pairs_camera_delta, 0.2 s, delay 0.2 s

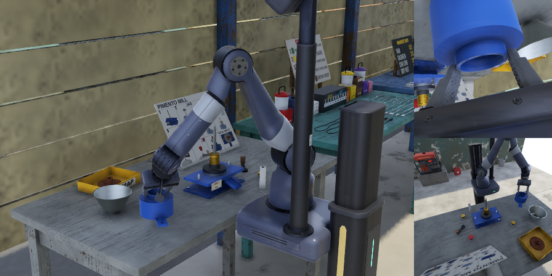R -165 172 1792, -22 49 85, -95 10 -30, 65. Base. Camera 817, -1 -96 -29

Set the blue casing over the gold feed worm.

position x=+31 y=-87 z=+36 rotation rx=+0.4 ry=+9.1 rz=+2.9 grip=-10 | base forward=+0 left=+0 turn_left=+0.0
